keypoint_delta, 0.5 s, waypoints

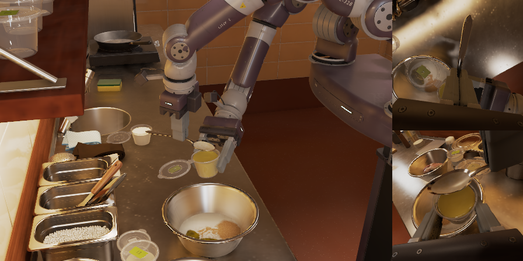R 27 533 868, -36 49 -80, -88 11 47, 56. L -38 462 887, -1 99 15, 45 -13 88, 6. Camera 676, 0 46 89, 100 0 0

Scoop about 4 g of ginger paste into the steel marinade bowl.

R500500500493501503507499496 L502489499497502495502500505
